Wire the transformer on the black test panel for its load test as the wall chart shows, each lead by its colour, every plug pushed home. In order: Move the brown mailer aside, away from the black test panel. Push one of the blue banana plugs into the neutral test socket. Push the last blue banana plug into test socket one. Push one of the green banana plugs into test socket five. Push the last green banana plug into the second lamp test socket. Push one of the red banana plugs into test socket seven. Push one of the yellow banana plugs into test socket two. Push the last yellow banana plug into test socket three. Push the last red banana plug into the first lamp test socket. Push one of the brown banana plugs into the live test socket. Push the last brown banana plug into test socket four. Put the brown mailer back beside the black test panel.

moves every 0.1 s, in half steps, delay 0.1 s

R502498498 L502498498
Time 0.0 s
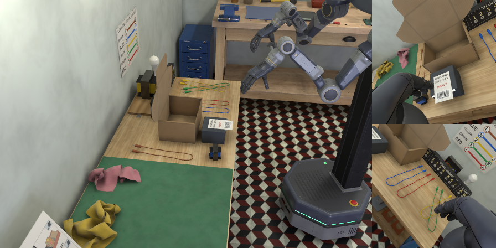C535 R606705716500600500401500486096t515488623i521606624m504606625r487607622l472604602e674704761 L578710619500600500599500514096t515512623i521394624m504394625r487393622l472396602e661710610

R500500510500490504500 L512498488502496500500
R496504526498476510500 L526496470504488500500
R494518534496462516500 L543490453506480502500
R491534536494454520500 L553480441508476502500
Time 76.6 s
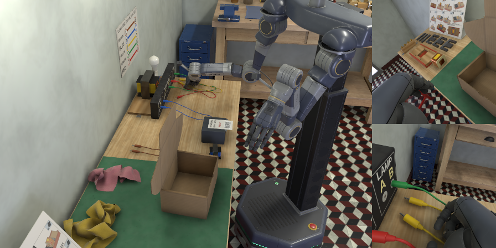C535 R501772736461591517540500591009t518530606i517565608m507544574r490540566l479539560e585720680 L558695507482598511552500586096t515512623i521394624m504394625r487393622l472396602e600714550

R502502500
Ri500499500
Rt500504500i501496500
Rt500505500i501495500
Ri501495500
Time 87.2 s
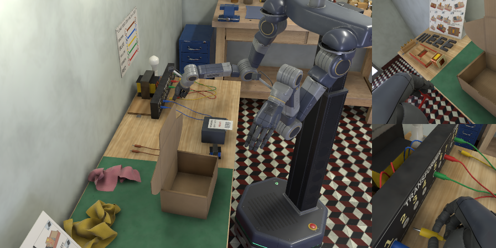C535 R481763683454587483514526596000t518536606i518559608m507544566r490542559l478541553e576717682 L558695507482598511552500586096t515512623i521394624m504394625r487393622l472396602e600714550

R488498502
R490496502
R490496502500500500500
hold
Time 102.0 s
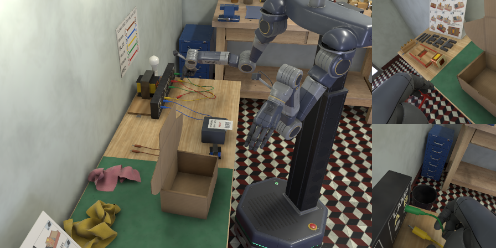C535 R495763746463592510535504593013t517526607i517565608m506543574r490540566l479539560e580712694 L558695507482598511552500586096t515512623i521394624m504394625r487393622l472396602e600714550

R494516508508520504500t501509496i502489495m500500498r500500498l500500498
R496518506504512502500t501502500i500499500m500501500r500500499l500500499
R498512504502506500500i500502501m500500501
Rr500500501
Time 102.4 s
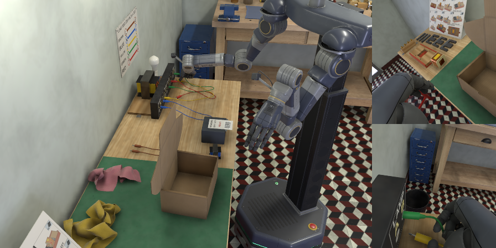C535 R494766748463591519547501588004t517532604i519559605m506543573r490540565l478539559e576711695 L558695507482598511552500586096t515512623i521394624m504394625r487393622l472396602e600714550

hold
hold
R498508500500496500500m500501501
R496520500500494500500
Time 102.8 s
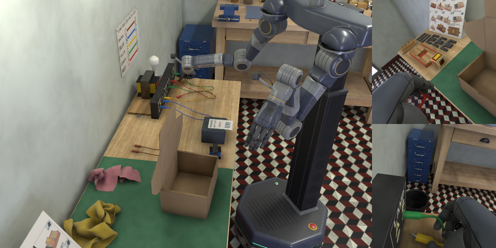C535 R494767749463591520548500588009t518530606i518564608m506543574r490540566l478539559e575710695 L558695507482598511552500586096t515512623i521394624m504394625r487393622l472396602e600714550

R496522500
R498520502
hold
R500502498
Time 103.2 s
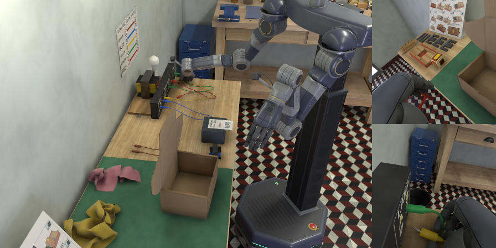C535 R492772749463591519545500589009t518530606i518564608m506544575r490540566l478539559e574710695 L558695507482598511552500586096t515512623i521394624m504394625r487393622l472396602e600714550

R502500498
hold
Ri500499500m500500499
Rt500505500i500495500
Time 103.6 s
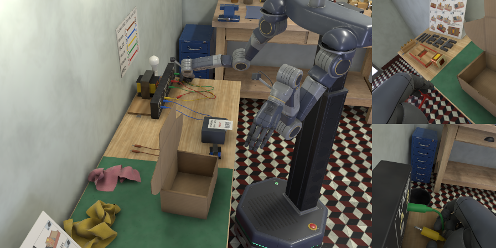C535 R492772749463591519545500589009t518530606i518564608m506544575r490540566l478539559e573710695 L558695507482598511552500586096t515512623i521394624m504394625r487393622l472396602e600714550

hold
Ri500495500
Ri501495500
Ri501495500
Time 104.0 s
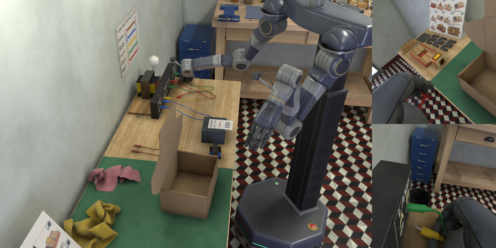C535 R492772749463591519545500589003t518534606i518560608m506544574r490540566l478539559e573710695 L558695507482598511552500586096t515512623i521394624m504394625r487393622l472396602e600714550

Rt500499499i501498499
Rt500503498i500496498m500500498r500500498l501500499
R502500498500498502500t500507497i501494496m500500497r500500497l501501497
R504496494500490500500t500505498i500496498m500500497
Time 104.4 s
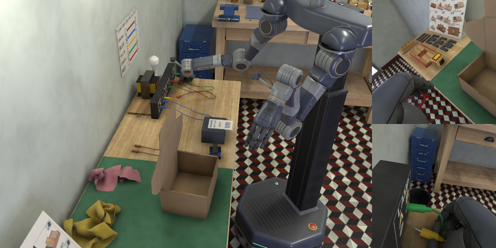C535 R492772749463591519545500589002t518534606i519557607m506544572r490540565l479539559e574710695 L558695507482598511552500586096t515512623i521394624m504394625r487393622l472396602e600714550

R508492484500480500500i501495498m500500497r500500497
R510490478500472500500t500504499i500496499m500500497r500500497l500500498
R510494472500470502500t500503499m500500497l500500498
R508498472500472502500i500497499m500500497r500500497l500500498
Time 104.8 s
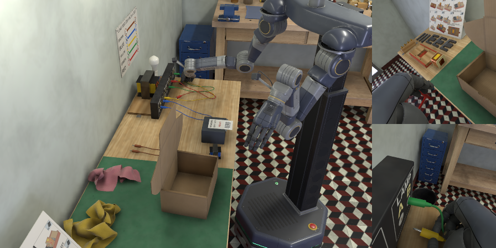C535 R494771745460591512530500595001t517534606i518557608m506544569r490540561l479540555e583714692 L558695507482598511552500586096t515512623i521394624m504394625r487393622l472396602e600714550

R506500476502476500500r500501498l500501498
R504500484502484500500l500501499
R504500492500492502500i501496498r500502500
R502500498
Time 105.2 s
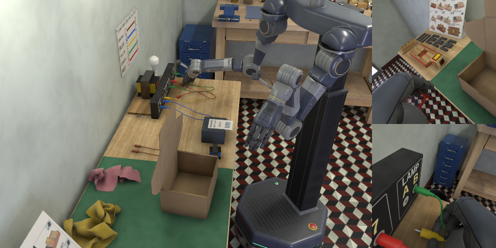C535 R495771741459591507516500599001t517534606i518557608m506544566r490541559l478541553e587716690 L558695507482598511552500586096t515512623i521394624m504394625r487393622l472396602e600714550

hold
R502498500
hold
hold
R504498500
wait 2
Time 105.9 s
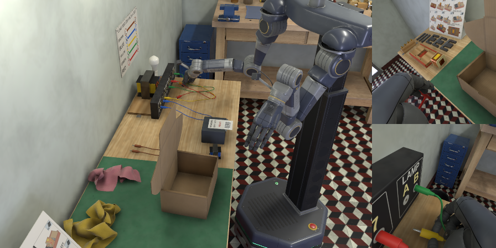C535 R495771741458590506515500599001t517534606i519557608m506544566r490542560l478541553e588717690 L558695507482598511552500586096t515512623i521394624m504394625r487393622l472396602e600714550

Rm500500501
Rt500502499i500498499r500499501l501499501
Rt500499500i499502499m500499504r500500502l500500502
Rt500496501i499506500m500500503r500500502l500499505
Rt500496501i499506499r500500502l500499504
R502498500t500497500i499505500m500500503r500500502
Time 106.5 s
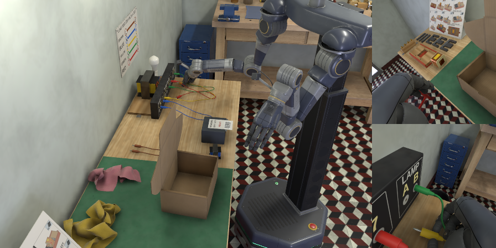C535 R495771741458591506515500599004t517533606i518559608m506543569r490542561l478540556e588717690 L558695507482598511552500586096t515512623i521394624m504394625r487393622l472396602e600714550

Rl500500502
R502492500i500501500m500500502r500500502
R502482500m500500503l500500501
R508478504m500500503
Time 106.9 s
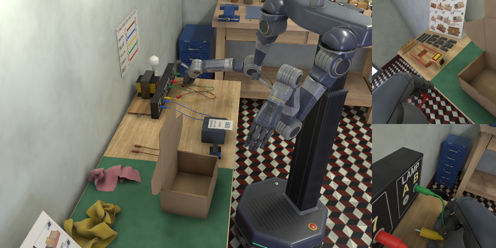C535 R495771741458590506515500599009t517530606i518564608m506543572r490542564l478540559e588717690 L558695507482598511552500586096t515512623i521394624m504394625r487393622l472396602e600714550

R514478510500500500500r500499501e510498508
R524482520
R534488532r500499501
R530486526
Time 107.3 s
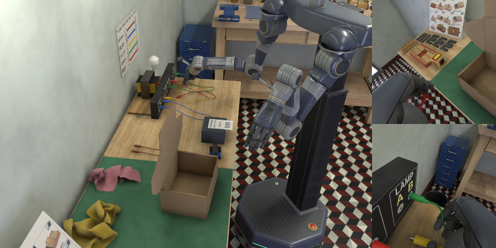C535 R498767744458591506515500599009t517530606i518564608m506543575r490541565l478539560e592717690 L558695507482598511552500586096t515512623i521394624m504394625r487393622l472396602e600714550

R518474516
R508476506m499500500
Ri500499500
hold
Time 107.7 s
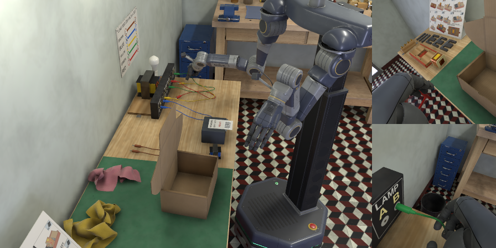C535 R501763748458591506515500599009t517530606i518565608m506543575r490540565l478539560e593717690 L558695507482598511552500586096t515512623i521394624m504394625r487393622l472396602e600714550

Rm500501499
Rt500499500i499500500
R502508502t499491501i498510499
R500524506t499490500i498513499
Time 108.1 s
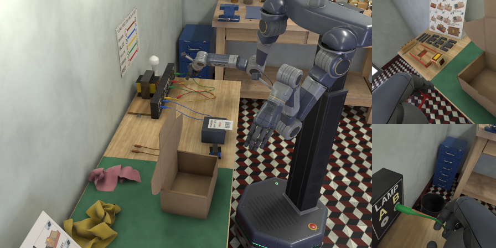C535 R501763748458591506515500599010t517529606i517564608m506544574r490540565l478539560e593717690 L558695507482598511552500586096t515512623i521394624m504394625r487393622l472396602e600714550

R500528512i498513499
R500524518i500504500m500499501
R502514518i500499500
R502504512
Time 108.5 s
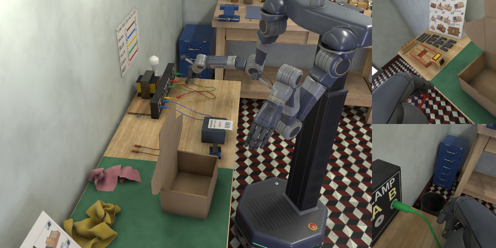C535 R501769751458591506515500599026t516520606i516577607m506544574r490540565l478539560e592717691 L558695507482598511552500586096t515512623i521394624m504394625r487393622l472396602e600714550

R502490506i500498500
R504478500
R502470498
R500468494e502496508
